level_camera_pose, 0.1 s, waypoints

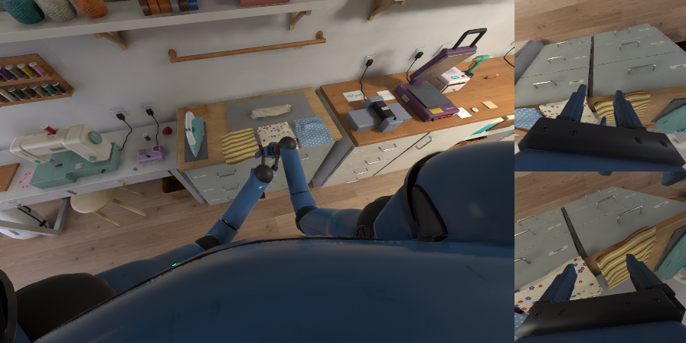R 43 780 521, -38 86 33, -92 -34 -18, 89. L 11 770 395, -5 90 44, -99 -11 11, 50. Base. Camera 1715, 0 88 48, 100 0 0
R511695380462586533408466482089 L503693349495590544401489511050 B500500500

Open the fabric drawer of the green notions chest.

R510696379467586539407476473092 L498693349493590544402485516050
